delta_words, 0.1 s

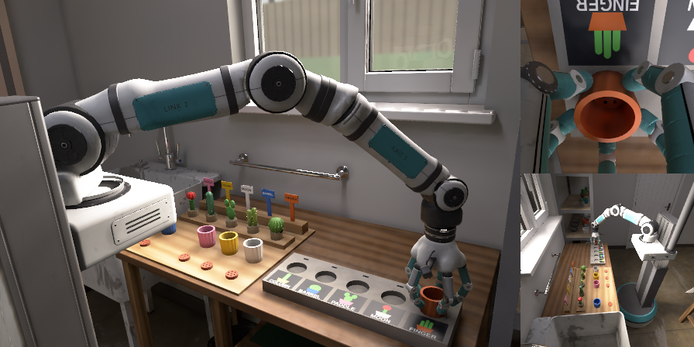R 347 547 731, 0 100 0, 0 0 100, 55, tips 0 -35 147, 34 -11 147, 21 29 147, -21 29 147, -33 -11 146. Base. Camera 1383, -2 31 95, 100 7 0

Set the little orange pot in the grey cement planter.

R down 1 open 6t500495500i505498500m503503500r498504500l496499500
